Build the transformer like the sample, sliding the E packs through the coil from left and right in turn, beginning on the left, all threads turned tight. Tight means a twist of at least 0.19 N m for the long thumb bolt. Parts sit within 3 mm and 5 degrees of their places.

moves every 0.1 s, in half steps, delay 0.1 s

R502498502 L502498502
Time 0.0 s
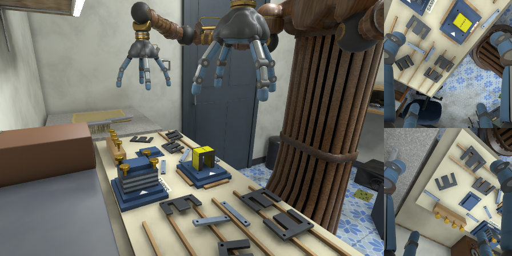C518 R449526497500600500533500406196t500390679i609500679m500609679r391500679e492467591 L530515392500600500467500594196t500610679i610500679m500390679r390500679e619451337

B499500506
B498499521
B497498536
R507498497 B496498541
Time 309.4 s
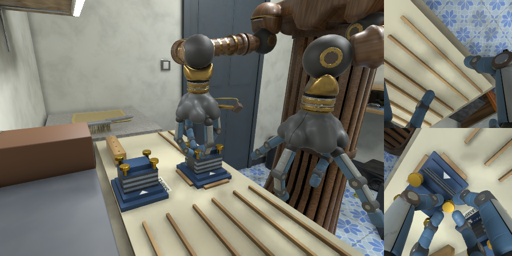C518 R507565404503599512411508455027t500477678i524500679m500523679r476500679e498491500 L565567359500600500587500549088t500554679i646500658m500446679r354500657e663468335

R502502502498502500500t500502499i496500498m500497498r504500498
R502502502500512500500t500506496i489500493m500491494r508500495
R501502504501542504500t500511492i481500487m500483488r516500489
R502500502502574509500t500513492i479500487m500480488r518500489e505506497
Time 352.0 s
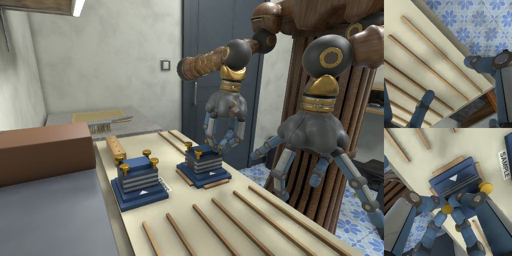C518 R525565414489599503430490570019t500480676i518496677m503519676r481503676e498510509 L565567359500600500587500549088t500554679i646500658m500446679r354500657e663468335

hold
R501496504500498500500t500506497i491504495m496492496r508496496
R501496504500494500500t500501500i500499500m501500500r500501500
R503494505500494502500t500499500i501500500m500501500r499500500e499490496
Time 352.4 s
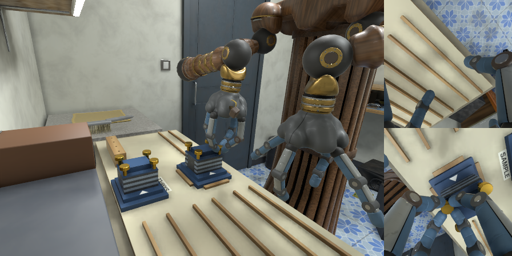C518 R525565414489599503428490569020t500479677i519496677m503519677r480504676e498510509 L565567359500600500587500549088t500554679i646500658m500446679r354500657e663468335

R501492504500492502500i501500500m500501500e497486495
R502492502504470499500t500500499e497482495
R502496502509434498500e495476495
R502496502511412498500
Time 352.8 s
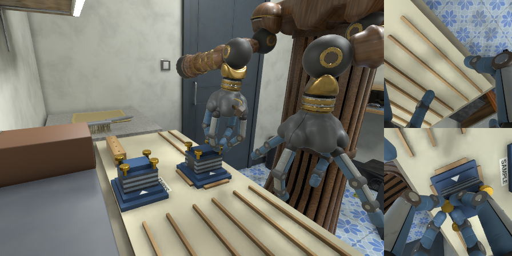C518 R525564414488599503413488547023t500478677i521496678m503520677r479503677e497505509 L565567359500600500587500549088t500554679i646500658m500446679r354500657e663468335

R502498502511406496500i498500499e492470498
R501498504511406496500
R499496504511406496500e494474497
R501498504509414496500t500496502i502503501m497501502r498497502e494474497
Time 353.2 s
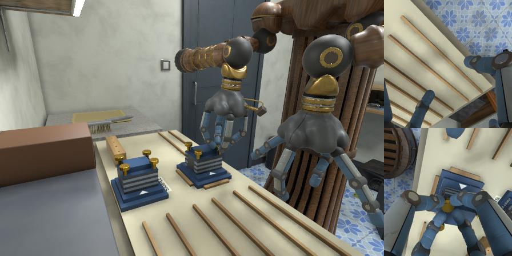C518 R525564414488599504403490477023t500478677i521497678m503520677r479503676e495499509 L565567359500600500587500549088t500554679i646500658m500446679r354500657e663468335

R502502502505446497500m497504502r504497502
R501506504m498503502r503498502
R502504502500502500500t500505498i491501496m499493496r506499496
R502502502498514500500t500511494i483501491m500484491r512499491
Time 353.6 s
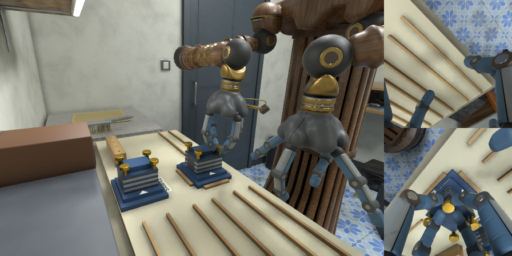C518 R525565414489599503411491455027t500476678i522499678m500522678r481501678e495497509 L565567359500600500587500549088t500554679i646500658m500446679r354500657e663468335

R502500502496544501500t500514493i478501488m500479488r517499488
R502498502491574502500m500482490e507520497
R502498502489586504500
R501496504489590504500i481505490m496483491r516496491e509526498
